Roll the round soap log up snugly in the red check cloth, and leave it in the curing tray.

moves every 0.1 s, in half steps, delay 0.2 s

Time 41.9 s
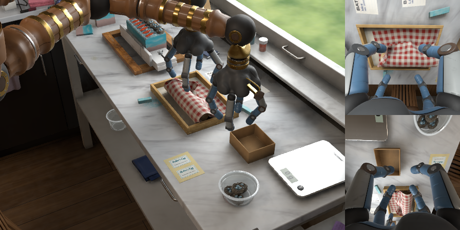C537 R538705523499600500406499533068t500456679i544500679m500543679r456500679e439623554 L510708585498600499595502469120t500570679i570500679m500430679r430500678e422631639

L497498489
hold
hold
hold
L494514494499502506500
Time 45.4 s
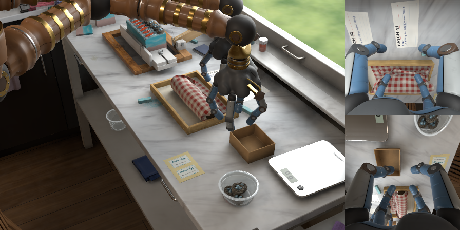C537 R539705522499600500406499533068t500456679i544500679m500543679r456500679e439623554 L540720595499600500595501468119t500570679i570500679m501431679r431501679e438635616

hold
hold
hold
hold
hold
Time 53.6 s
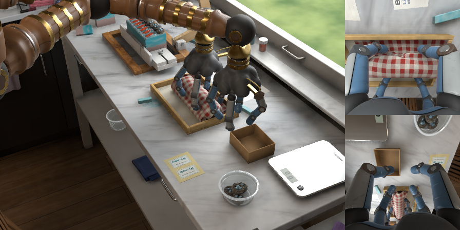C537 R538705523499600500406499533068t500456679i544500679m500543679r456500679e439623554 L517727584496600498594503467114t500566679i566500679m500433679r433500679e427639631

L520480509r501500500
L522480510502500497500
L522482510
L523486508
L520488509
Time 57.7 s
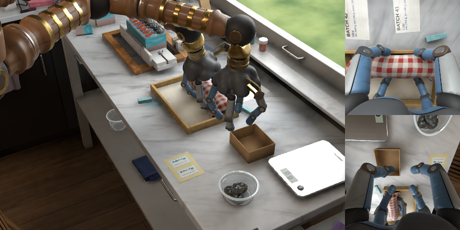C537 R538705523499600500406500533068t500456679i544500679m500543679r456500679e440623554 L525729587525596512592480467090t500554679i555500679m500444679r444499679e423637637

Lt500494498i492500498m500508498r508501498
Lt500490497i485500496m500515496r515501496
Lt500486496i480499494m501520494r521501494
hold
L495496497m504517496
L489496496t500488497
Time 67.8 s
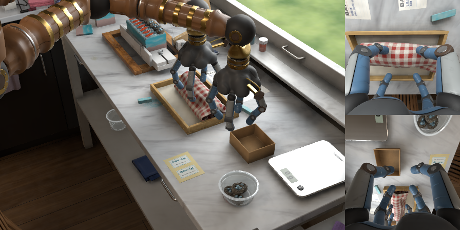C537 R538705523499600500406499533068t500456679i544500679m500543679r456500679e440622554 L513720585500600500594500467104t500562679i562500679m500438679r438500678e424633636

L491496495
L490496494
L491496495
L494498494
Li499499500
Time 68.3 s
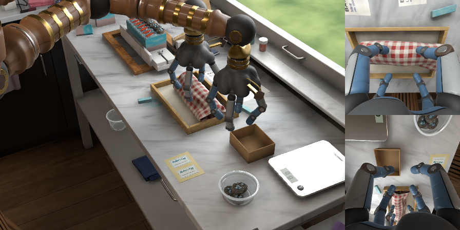C537 R538705523499600500406499533068t500456679i544500679m500543679r456500679e440622554 L511719584500600500594500467104t500562679i562501679m500438679r438500678e423633638

hold
hold
L504502500
L511504504
L515508506
L516512504497500501500
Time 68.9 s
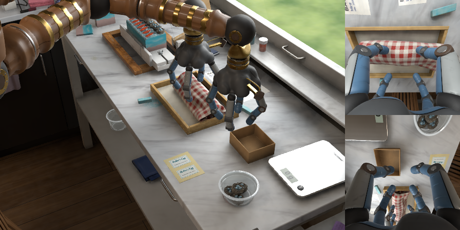C537 R538705523499600500406500533068t500456679i544500679m500543679r456500679e440622554 L512719584500600501594500467104t500562679i562500679m500438679r438500678e423633637

L514520503
L511526501i498498500
L504526500
L500524500
L499524497
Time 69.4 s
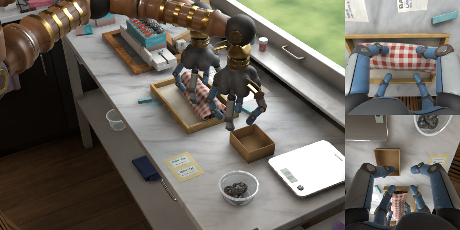C537 R538705523499600500406500533068t500456679i544500679m500543679r456500679e440623554 L516724586499600499594500467104t500562679i562500679m500438679r438500678e425636635

L499524497i499499499
L499520497
L499516497i501501500
Lr500500501
hold
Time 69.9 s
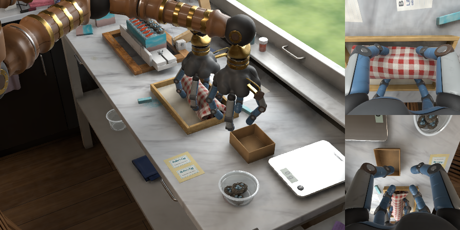C537 R538705523500600500406500533068t500456679i544500679m500543679r456500679e439622554 L516731586500600499594500467104t500562679i561499678m500438679r439500678e425639633

Lt500496500i498500501m500503500r502500501
Lt500491500i492500500m500509500r508500500
Lt500487500i488500500m500512500r512500500
Lt500492500i493500500m500508500r508500500
Lt500496499i494500499m500506499r506500499
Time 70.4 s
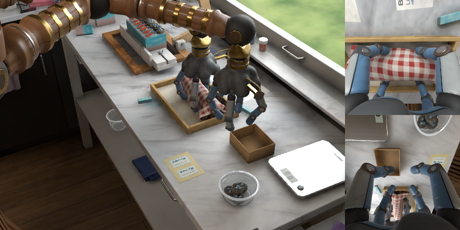C537 R538705523499600500406500533068t500456679i544500679m500543679r456500679e440622554 L516732586500600499594500467097t500558679i559500679m500441679r441500679e425640633

Lt500492497i489500497m500511497r511501497
Lt500490497i486500496m500514496r514501496
L498494499m501512497
L498486499
L501474498t500492498m503510497e505498496
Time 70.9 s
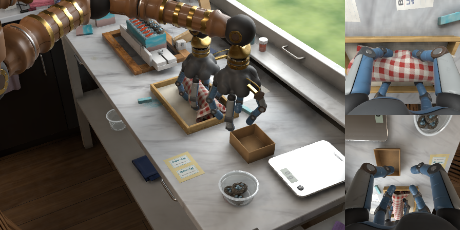C537 R538705523499600500406499533068t500456679i544500679m500543679r456500679e440623554 L516732586500600499594500467077t500549678i548502678m498452678r451498678e425640633

L503466499
L503460502r511503498
L504458505i490497498
L506458506
L506460506t500492498m503511497r511504497
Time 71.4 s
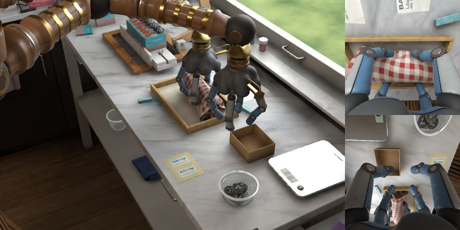C537 R538705523499600500406499533068t500456679i544500679m500543679r456500679e439623554 L517727586500600499594500467075t500547678i547503677m497452678r452496678e425638634

L504466505
L503476504i490497497
L502484501
Li491497497
Li492497498m503510498r510504498
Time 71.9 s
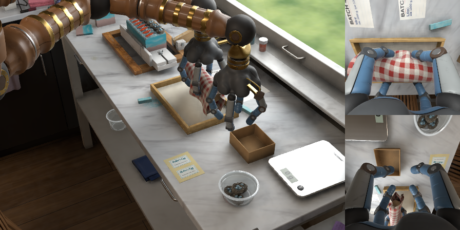C537 R538705523499600500406499533068t500456679i544500679m500543679r456500679e439623554 L519718589500600499594500467074t500547678i546503678m497453678r453496678e425633635

Lt500493498m503509498
Lr509505498
Li493497498
Lt500494499m503508498r508505498
Li494497499
L495498497t500495499m503507498r507505498
L489506496i495497499m503506499
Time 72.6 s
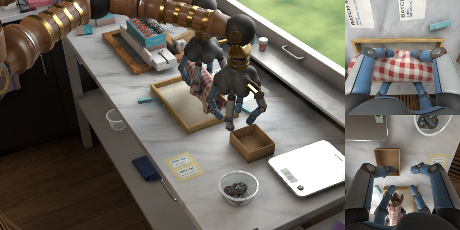C537 R538705523499600500406499533068t500456679i544500679m500543679r456500679e439623554 L519718589500600499594500467074t500547678i546503678m497453678r452495679e426633635

L482514495503500499500t500496499i496497499m502505499r505504499
L476520494t500497499i497497499m502504499r504504499
L472522489i498497499m503503499r503505499
L470522488i499497499r502504499
L470520488t500498500i499497500m503502500
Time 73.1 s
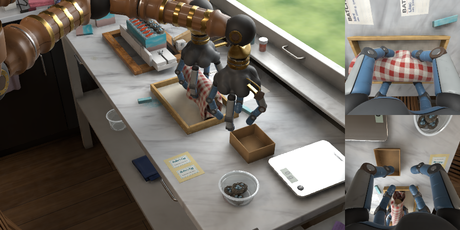C537 R538705523499600500406499533068t500456679i544500679m500543679r456500679e439623554 L515722588500600500594500467076t500547679i546503679m497452679r452496679e424635636

L467518489m503503499
L470516488t500496499i496497499m503505499r505504499
L475512488t500496499i496497499m502504499r504504500
L479508488t500497499i497497499r503504500
L481506489
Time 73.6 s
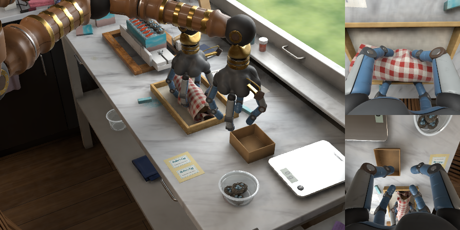C537 R538705523499600500406499533068t500456679i544500679m500543679r456500679e439623554 L507729585500600500594500467077t500548679i549503679m498451679r451496679e420638640

L484504489m503503499
L486502492i498497499
L491504495t500498499m503502499r502503499
L496504495t500502499i501497499m502499499r499503499
Lt500505500i504498500m502496500r496503500
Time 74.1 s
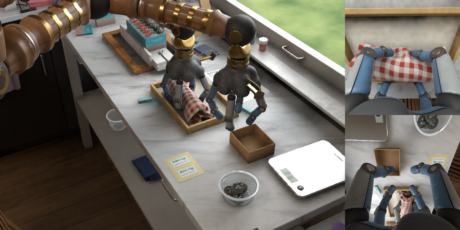C537 R538705523499600500406499533068t500456679i544500679m500543679r456500679e439623554 L503731584500600500594500467077t500548679i549503679m498451679r451497679e418640641

Lt500506500i505498500m501495500r495502500
Li504498500m501496500r496502500
hold
L500498500r499500500
L504498500
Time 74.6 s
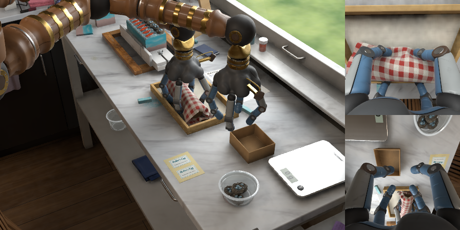C537 R538705523499600500406499533068t500456679i544500679m500543679r456500679e440623554 L502732583500600500594500467086t500553679i553501679m500447679r447500679e418640641

L508496502i499500500
L510496503
L515496506
L519498506
L519498506r501501500
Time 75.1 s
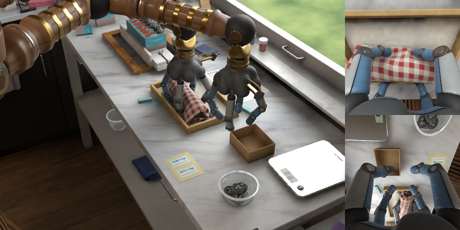C537 R538705523499600500406500533068t500456679i544500679m500543679r456500679e440623554 L504732584500600500594500467089t500554679i554500679m500446679r446500679e419640640

L520498509
L520498509m500501500
L521498507
L521498507
L520498509r502501500
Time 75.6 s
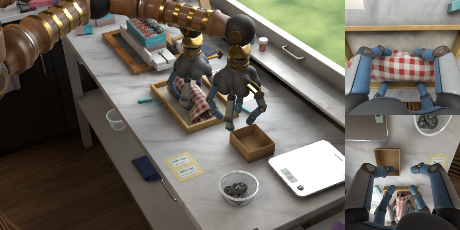C537 R538705523500600500406500533068t500456679i544500679m500543679r456500679e440623554 L509732587500600500594500467089t500554679i553500679m500446679r445500679e421640638

L520500509
L517500507
L511500504m501501500
L506498501r502501500
L503498499
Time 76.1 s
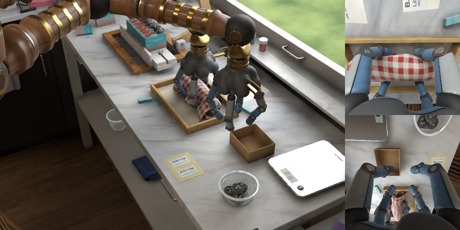C537 R538705523500600500406500533068t500456679i544500679m500543679r456500679e440623554 L516732589500600500594500467089t500554679i553500679m499446679r446500679e424640635

Lm501502500
hold
hold
Lt500505500i506500500m501496499r495501500
L497500498t500511500i512500500m501488499r488501500
L495498497t500515500i516500500m501480499r480501499
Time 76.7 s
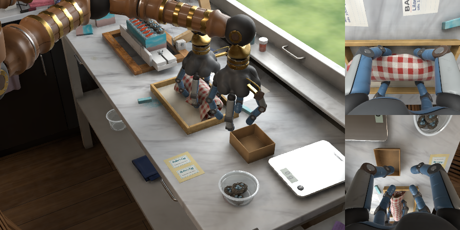C537 R538705523499600500406500533068t500456679i544500679m500543679r456500679e440623554 L517732590500600500594500467088t500554679i553500679m500446679r446500679e425639634

L494498494t500517500i517500500m500480500r479500499
Lt500511500i515500500m500488500r488500500
L495498497i514501500m500496500
L497498498t500502500i512502500
L497500498i510502499r501499500
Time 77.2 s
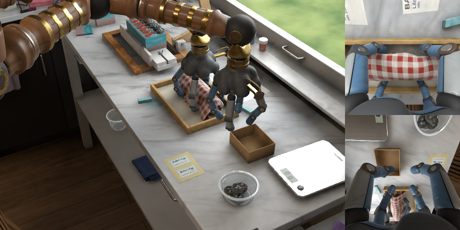C537 R538705522499600500406500533068t500456679i544500679m500543679r456500679e440623554 L516732589500600500594500467129t500574679i570499679m500424679r424501678e424639635

L497500498i509502499
L497498498
L497498498i507502500
L495498497
L495498497i504502500
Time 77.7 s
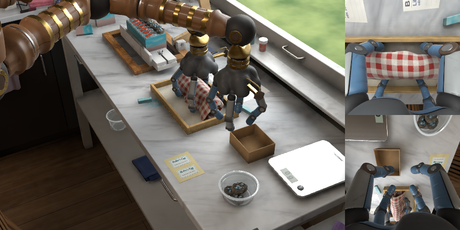C537 R538705522499600500406499533068t500456679i544500679m500543679r456500679e440623554 L515732589500600500595500467132t500575679i577499678m500424679r424500679e424639635

L496498495
L496498495i501502500
L496498495i500501500
L493496496i496499500
L491492495i495498500
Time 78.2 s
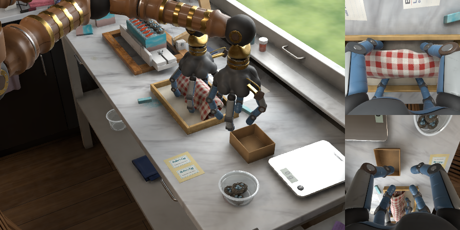C537 R538705523499600500406499533068t500456679i544500679m500543679r456500679e440623554 L514732589500600500594500467132t500575679i581501679m500424679r424500679e423639636

L491490495
L492490493e502508497
L492488493
L491488495
L490486494
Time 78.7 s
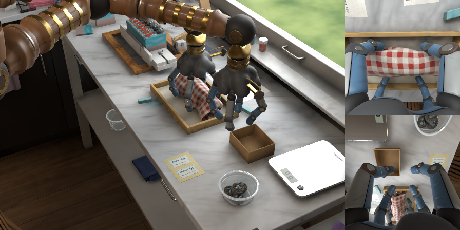C537 R538705523499600500406499533068t500456679i544500679m500543679r456500679e440623554 L512730588500600500594500467132t500576679i577500679m500424679r424500679e422639637

L487486490
L487484490
L484484491
L483484490
L483484490
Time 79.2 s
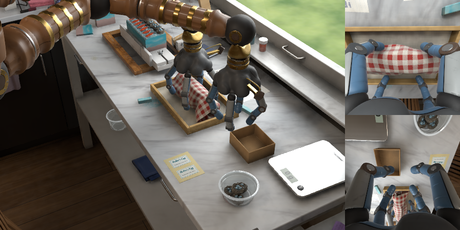C537 R538705523499600500406499533068t500456679i544500679m500543679r456500679e440623554 L510727587500600500594500467132t500576679i577500679m500424679r424500679e421638639

L484486491
L485488489
L484488489
L484488489
L485490489
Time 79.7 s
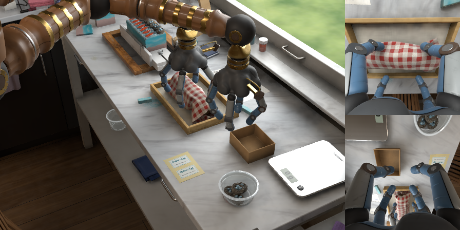C537 R538705523499600500406499533068t500456679i544500679m500543679r456500679e440623554 L505723585500600500594500467132t500576679i577500679m500424679r424500679e419636641

L486492492
L486494492t500499500
L488494493
L490496494i499500500
L490496492
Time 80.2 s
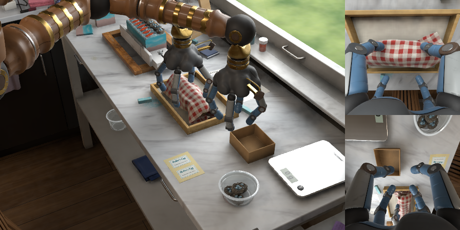C537 R538705523499600500406499533068t500456679i544500679m500543679r456500679e440623554 L501721583500600500594500467132t500576679i577500679m500424679r424500679e417634643

L490496492
L492496493
L491498495
L493498496i498500500
L496498495i498500501
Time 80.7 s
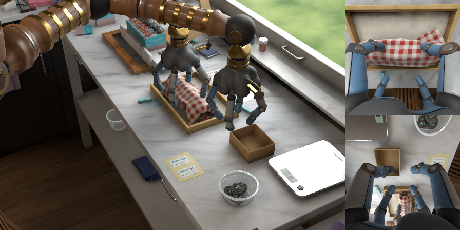C537 R538705523499600500406499533068t500456679i544500679m500543679r456500679e440623554 L499720582500600500594500467132t500576679i577500679m500424679r424500679e417634644

Lt500499500
hold
hold
hold
L502496501t500495500i495500500m500505500r505500500
L506492506
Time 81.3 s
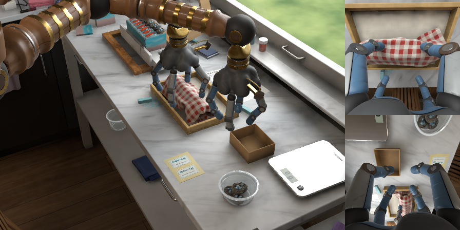C537 R538705523499600500406500533068t500456679i544500679m500543679r456500679e440623554 L499720581500600500594500467132t500576679i576500679m500424679r424500679e416634644

L513492510t500495500m500505500r505500500
L516494511t500496500i495500499m500505500r505500500
L521500512m500505500r505500500
L522506510i498500500m500502500r502500500
L518512508t500498500i497500500m500503500r503500500
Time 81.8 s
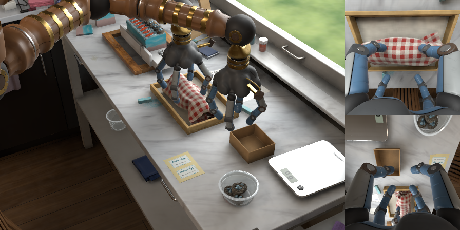C537 R538705523500600500406500533068t500456679i544500679m500543679r456500679e440623554 L502718584500600500594500467119t500569679i570500679m500431679r431500679e417633643

L515516506t500499500i499500500m499500500r500501500
L506524501i499499500
L501530498m500499500r499500500
L499530497
L499526497
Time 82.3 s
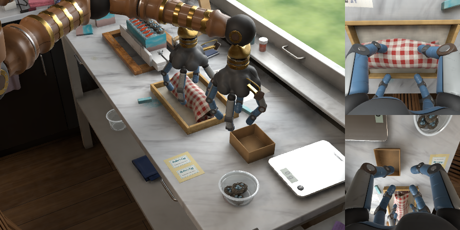C537 R538705523500600500406500533068t500456679i544500679m500543679r456500679e440623554 L506724586500600500594500467115t500568679i568500679m500433679r433500679e419635641

L497524496
L497522496t500497500i497499500m500503500r503500500
L497516496t500492500i491500500m500508500r508500500
L497510496t500489500i488500500m500512500r512500500
Lt500496500i495500500m500505500r505500500
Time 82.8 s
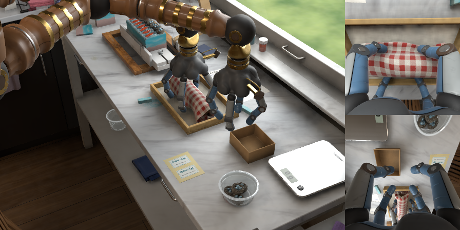C537 R538705523499600500406500533068t500456679i544500679m500543679r456500679e440623554 L506731586500600500594500467113t500566679i567500679m500434679r434500679e419639640

L495500497t500493499i490499499m500509499r509500499
L493498496t500490497i486499497m500513497r513500497
Lt500490498
L496498495t500492499i489500498m500509498r510500498
L496498495i495500500m500505500r504500500
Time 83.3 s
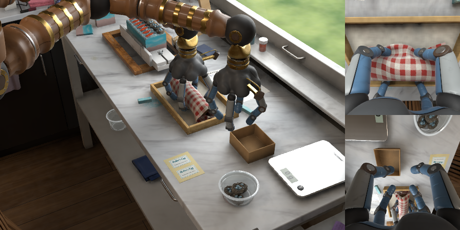C537 R538705523499600500406499533068t500456679i544500679m500543679r456500679e440623554 L506732586500600500594500467084t500553677i552500677m500449677r450500677e419640640

L496498495t500497501i497499501m501502501r501501501
Li499498501m501501501r500501501
Lt500501501i502498501m501497501r496501501
Lt500497500i497499500m501503500r502501500
Lt500493498i491499498m501508498r508501498
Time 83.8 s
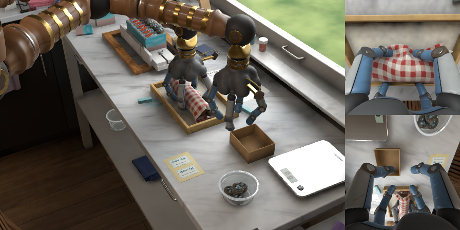C537 R538705523499600500406499533068t500456679i544500679m500543679r456500679e440623554 L505732586500600500594500467080t500550678i550501678m499451678r452499678e419640641

Lt500491498i488499497m500512497r512500497
Lt500491498i488499497
L497494496m501510497r510502497
L499488497t500492498i490498497m502510497r510503497
L501480498i490497497r511503498
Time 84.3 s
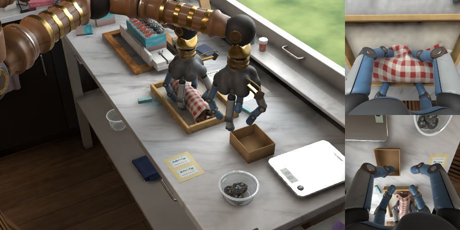C537 R538705523499600500406499533068t500456679i544500679m500543679r456500679e440623554 L505732586500600500594500467074t500547678i547502678m498454678r454497677e419640640

L503470499
L508464502m502510498r510504498
L513462505t500494499i492497498m502509498r509504498
L519460506t500495499i493497498m503508498r508504498
L521456507i494497499m503507498r507504498
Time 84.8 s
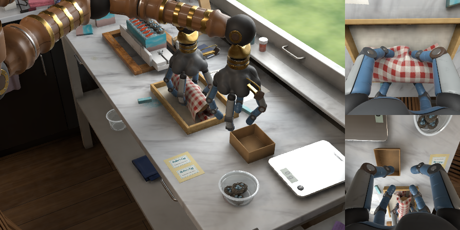C537 R538705523499600500406500533068t500456679i544500679m500543679r456500679e439623554 L507727586500600500594500467073t500546678i546503678m497454678r454496678e419637641

L521456507t500496499i495497499m503505499r505504499
L523460508t500497499i497497499m503504499r504504499
L526468510t500498500i498497500m503503500r503504500
L531476510m503502500r502504500
L529480509t500498500i499497500
